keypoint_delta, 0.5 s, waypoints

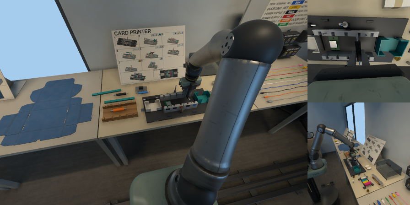R 199 573 541, 0 100 0, 95 1 31, 15. Base. Head -11 50. Camera 672, 0 77 64, 100 0 0

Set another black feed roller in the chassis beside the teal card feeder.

R500518498513501506487501493 B500500500
